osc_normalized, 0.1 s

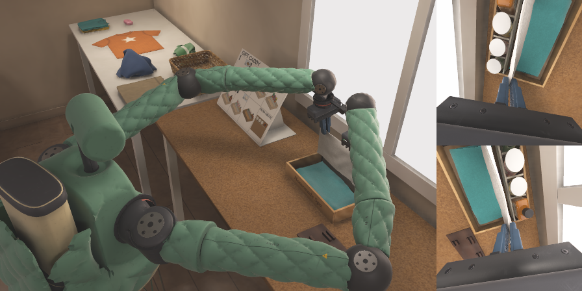R 721 -539 200, 17 -8 -98, 88 -43 19, 6. L 800 -369 200, 17 -8 -98, -88 43 -19, 6. Base. Camera -388 -909 1057, 60 54 -59, 65 -76 -4

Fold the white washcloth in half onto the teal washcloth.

[0.014, -0.005, 0.002, 0.004, -0.013, 0.006, 0.87, 0.017, -0.004, 0.000, -0.006, -0.009, 0.001, 0.87, 0.000, 0.000, 0.000]
